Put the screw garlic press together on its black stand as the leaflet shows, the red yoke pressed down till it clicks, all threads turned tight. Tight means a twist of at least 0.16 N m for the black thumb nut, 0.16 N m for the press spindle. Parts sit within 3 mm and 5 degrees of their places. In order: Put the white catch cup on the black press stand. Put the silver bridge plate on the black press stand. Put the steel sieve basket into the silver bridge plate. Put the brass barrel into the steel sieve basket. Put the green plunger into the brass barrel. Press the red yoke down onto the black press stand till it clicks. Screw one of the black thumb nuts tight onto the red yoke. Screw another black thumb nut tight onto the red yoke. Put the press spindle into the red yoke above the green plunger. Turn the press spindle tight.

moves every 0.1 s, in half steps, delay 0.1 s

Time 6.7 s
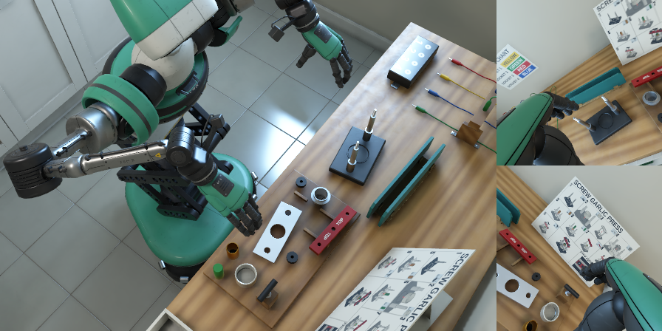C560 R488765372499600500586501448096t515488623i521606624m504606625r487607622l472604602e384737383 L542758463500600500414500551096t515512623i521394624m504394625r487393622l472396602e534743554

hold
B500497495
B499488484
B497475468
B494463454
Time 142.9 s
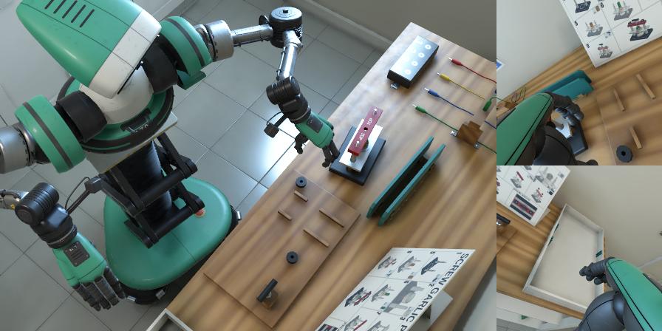C560 R420765335499600500565501424096t515488623i521606624m504606625r487607622l472604602e325737378 L537805426500600499411501546060t515491624i523416625m506416625r490460566l479461560e523779521

L486590493
L497560499
L500526500
hold
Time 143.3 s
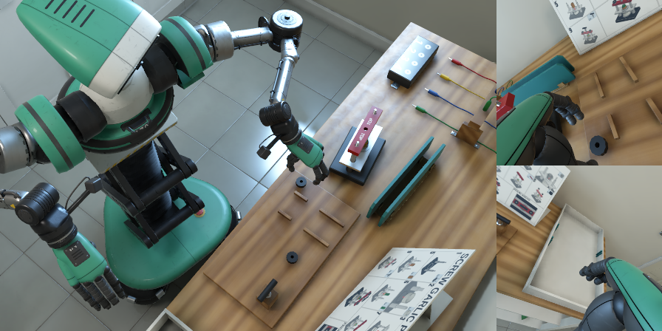C560 R420765335499600500565501424096t515488623i521606624m504606625r487607622l472604602e325737378 L535821425500600500411500547060t515491624i523416625m506416625r490460566l479461560e522782522

hold
L495512498t500496500i500504500m500503500
L492526497502498499500t500494500i500505500m500505500
L493536499i500505500
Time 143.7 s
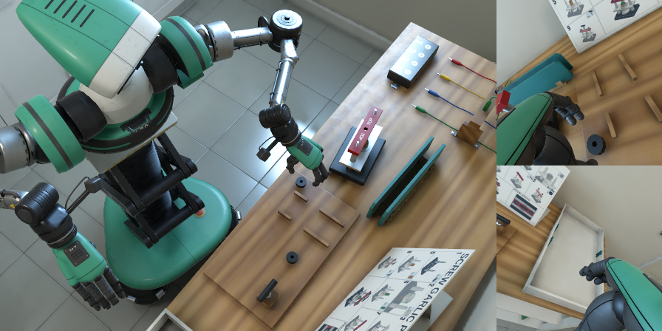C560 R420765335499600500565501424096t515488623i521606624m504606625r487607622l472604602e325737378 L534823424500600500411500546054t515488624i523419625m506419625r490460566l479461560e522782521

L497536499t500495500i500505500m500505500
L500528500t500496500i500504500m500505500
L500518500i500505500m500505500
L500508500t499496500i500504500m500505500
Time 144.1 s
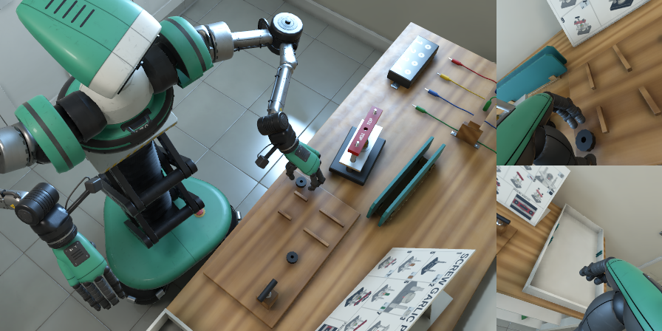C560 R420765335499600500565501424096t515488623i521606624m504606625r487607622l472604602e325737378 L533829424500600500411500546043t516483624i523425625m506425625r490460566l479461560e522784521

Li500504500m500505500
Lt500496500i500504500m500505500
Lt500496500i500504500m500505500
Lt500496500i500504500m500505500
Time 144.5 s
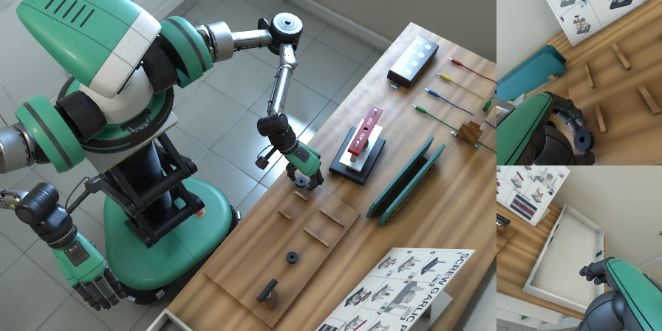C560 R420765335499600500565501424096t515488623i521606624m504606625r487607622l472604602e325737378 L533830424500600500411500546033t515478624i523430625m506431625r490460566l479461560e522784521

Lt500496500i500504500m500505500
Lt500496500i500504500m500505500
Lt500496500i500504500m500505500
Lt500501500i500504500m501500500
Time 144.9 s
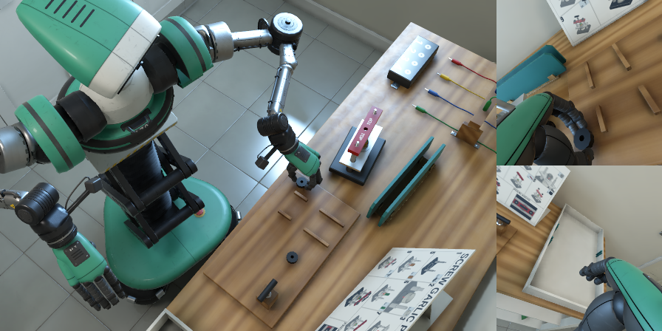C560 R420765335499600500565501424096t515488623i521606624m504606625r487607622l472604602e325737378 L533830424500600500411500546025t515475624i523435625m506436626r490460566l479461560e522784521

L501494502i500504500m500499500
L501472502t500496499i500500499m500502499
L504444503t501489498i500501499m499505498r500499498l500500498
L511414508m500505499r500500497
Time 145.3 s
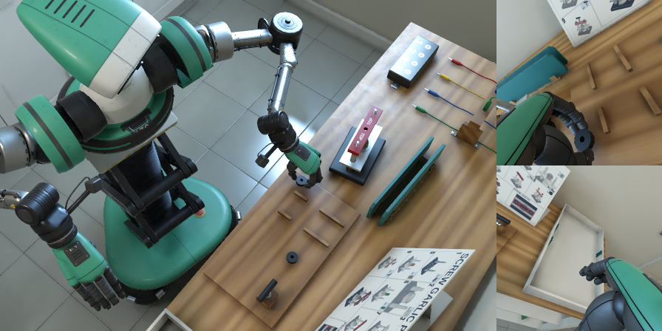C560 R420765335499600500565501424096t515488623i521606624m504606625r487607622l472604602e325737378 L534824425500600500411500546024t515474624i524435625m506437625r490460566l479461559e522783521

L522398518t500493499m500504499r500500497l501500497
L539396530500502500500t500493499i499503500r500500497
L552404539t500492498i499504499m500505498r500500497l501499498
L568418550r500500497l500500498
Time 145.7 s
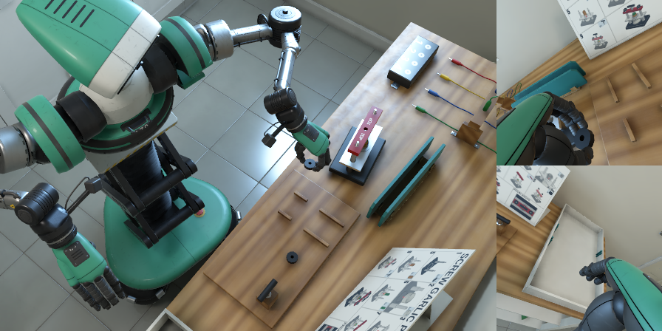C560 R420765335499600500565501424096t515488623i521606624m504606625r487607622l472604602e325737378 L541805430500600500411500546023t515473624i523435625m506437626r490460562l479460556e521777525

L579432558t500490498i500505499m500506498r500500497l500500498
L586450563500502500500r500500497l500500498
L590462568499502498500t501489498i499505499m499507498l500499498
L594470568499502498500t501487497i499506498r500499498l500499498
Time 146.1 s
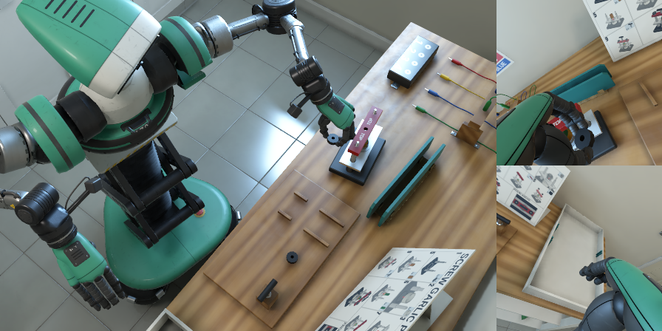C560 R420765335499600500565501424096t515488623i521606624m504606625r487607622l472604602e325737378 L557794442500600500412500547022t515473624i524436625m507437625r491460559l479460553e517772533

L595472570m499507497l500499498
L594476568499502498500m500507497
L591480565r499499499l500499499
L575492555
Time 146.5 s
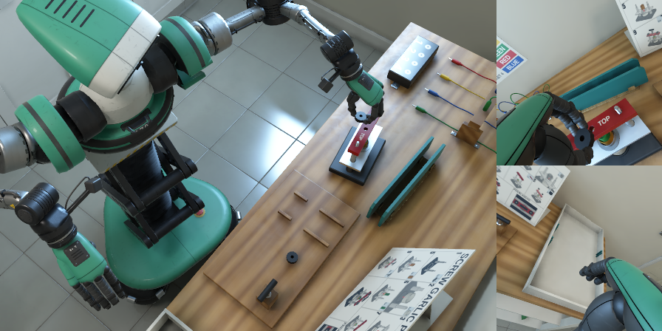C560 R420765335499600500565501424096t515488623i521606624m504606625r487607622l472604602e325737378 L576789456501600500413501548021t515473624i524436625m506438625r490459557l478459551e515770537

L556504542
L531508523r500499499
L511504508499500498500
L500500500
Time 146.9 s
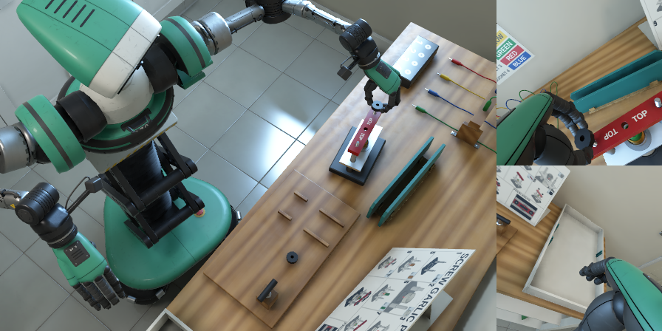C560 R420765335499600500565501424096t515488623i521606624m504606625r487607622l472604602e325737378 L584790461501600499413502549021t515473624i524436625m506438625r490458556l478458551e514769538

hold
hold
L500502500
L501506502
L501510502
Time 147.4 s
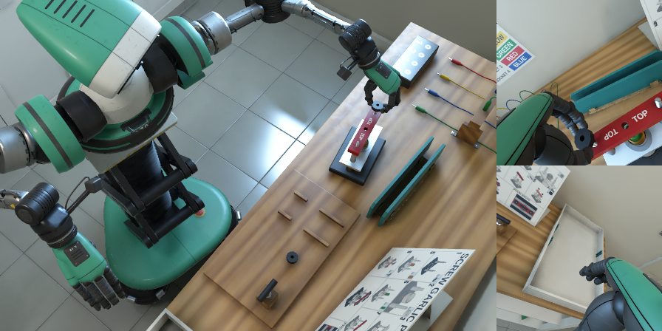C560 R420765335499600500565501424096t515488623i521606624m504606625r487607622l472604602e325737378 L584790462502600499413502548021t515473624i524436625m506438625r490458556l478458551e514769539

L500510500
L498510501
L498510501
L500500500
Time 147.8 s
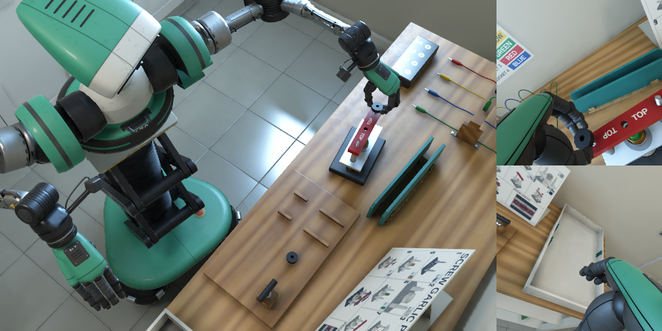C560 R420765335499600500565501424096t515488623i521606624m504606625r487607622l472604602e325737378 L584791462502600499413502549021t515473624i524436625m506438625r490458556l478458551e513769539

hold
hold
hold
hold
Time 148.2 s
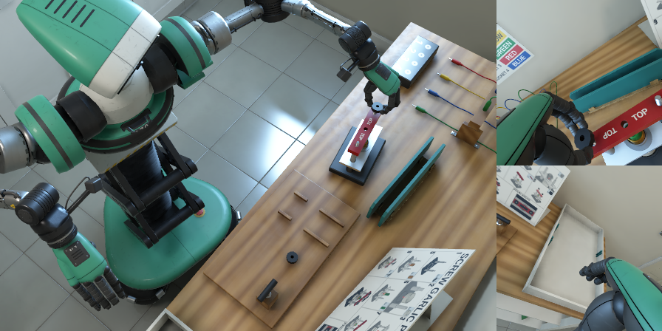C560 R420765335499600500565501424096t515488623i521606624m504606625r487607622l472604602e325737378 L584791462502600499413502549021t516473624i524436625m506438625r490458556l478458551e514769539

hold
L500500500
L500494500
L500490500
hold
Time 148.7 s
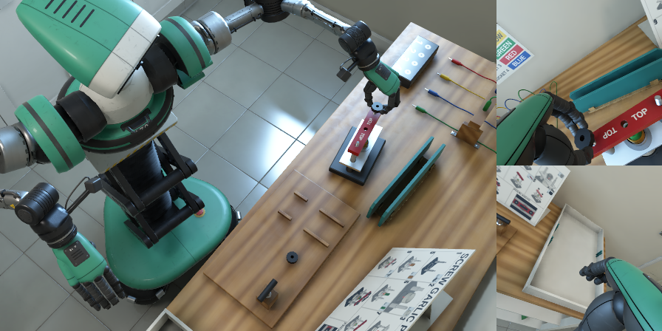C560 R420765335499600500565501424096t515488623i521606624m504606625r487607622l472604602e325737378 L584791462502600499413502548021t516473624i524436625m506438625r490458556l478458551e514769539

hold
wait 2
L500502500
L500504500
L500508500
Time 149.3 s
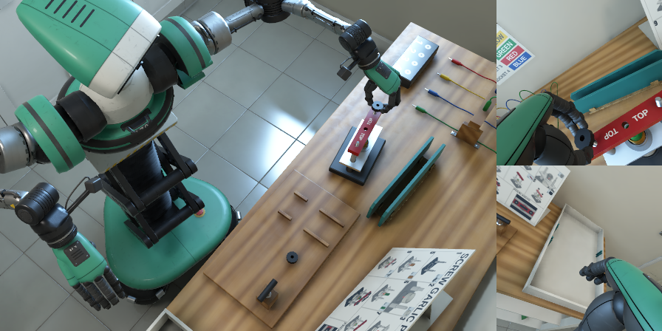C560 R420765335499600500565501424096t515488623i521606624m504606625r487607622l472604602e325737378 L584790462502600499413502549021t516473624i524436625m506438625r490458556l478458551e514769539

L500508500
L500510500
L499512503
L500500500
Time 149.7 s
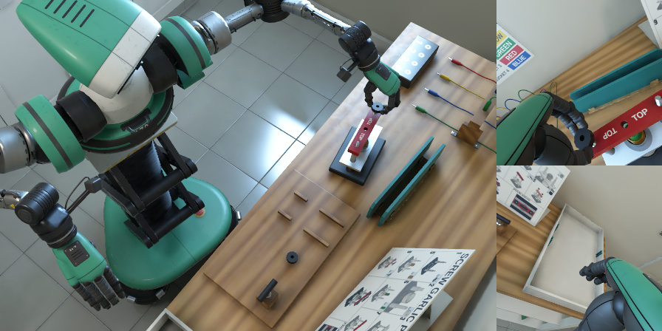C560 R420765335499600500565501424096t515488623i521606624m504606625r487607622l472604602e325737378 L584791462502600499413502549021t516473624i524436625m506438625r490458556l478458551e514769539

hold
hold
L501500502
hold
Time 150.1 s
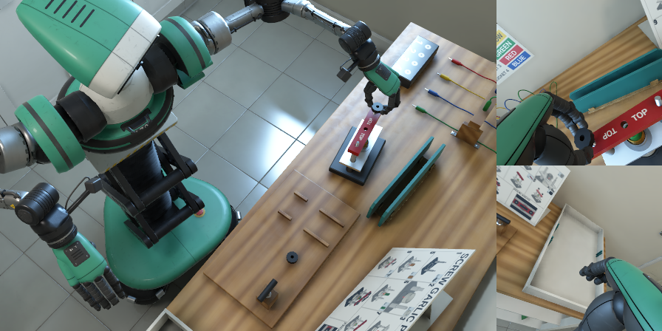C560 R420765335499600500565501424096t515488623i521606624m504606625r487607622l472604602e325737378 L584791462502600499413502549021t516473624i524436625m506438625r490458556l478458551e514769539

hold
hold
hold
L500502500
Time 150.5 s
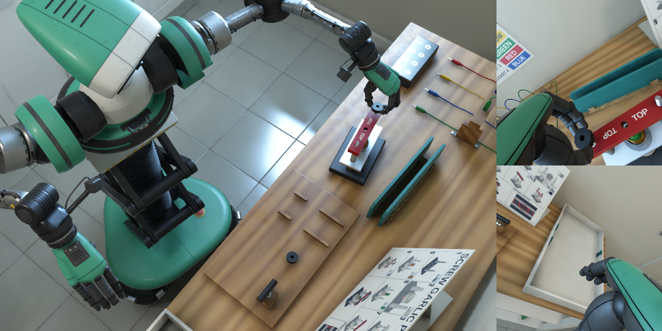C560 R420765335499600500565501424096t515488623i521606624m504606625r487607622l472604602e325737378 L584791462502600499413502549021t516473624i524436625m506437625r490458556l478458551e514769539

Lt499487497r500499500
L501504502
hold
L500502500
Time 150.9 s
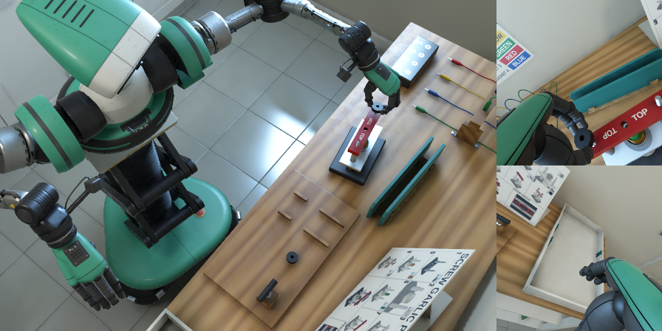C560 R420765335499600500565501424096t515488623i521606624m504606625r487607622l472604602e325737378 L584791462502600499413502549021t515473624i524436625m506437625r490457556l478458551e514769539

L500500500
hold
L502498499
L498496501
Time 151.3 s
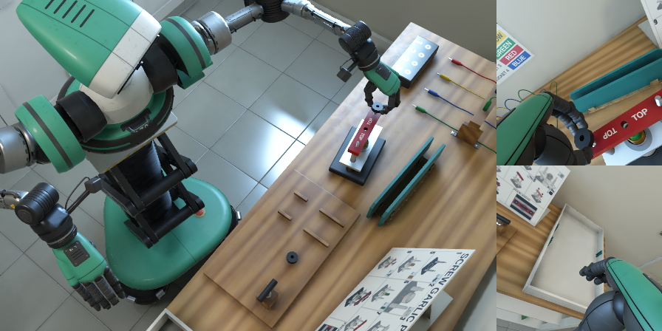C560 R420765335499600500565501424096t515488623i521606624m504606625r487607622l472604602e325737378 L584791462502600499413502548021t515473624i524436625m506437625r490457556l478458551e514769539

hold
L498500501
hold
L500504500
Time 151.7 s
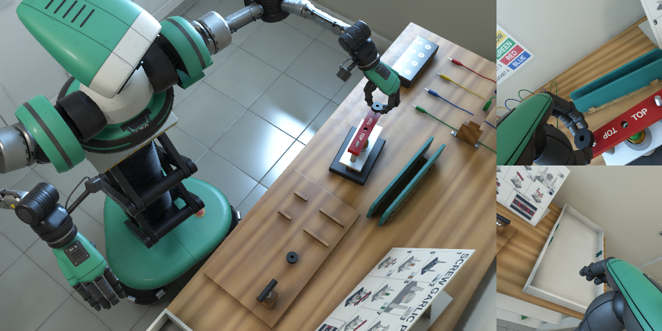C560 R420765335499600500565501424096t515488623i521606624m504606625r487607622l472604602e325737378 L584791462502600499413502549022t514473624i524436625m506437625r490457556l478458551e514769539

L500504500
hold
L498506501t502487497
L500504500
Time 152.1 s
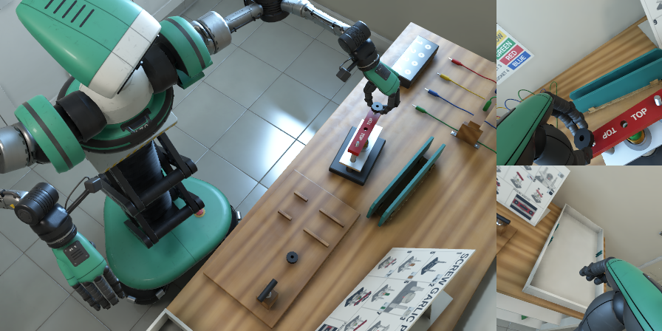C560 R420765335499600500565501424096t515488623i521606624m504606625r487607622l472604602e325737378 L584791462502600499413502549021t514473624i524436625m506437625r490457556l478458551e514769539

L504500503
L503500501
L500502500
L500504500
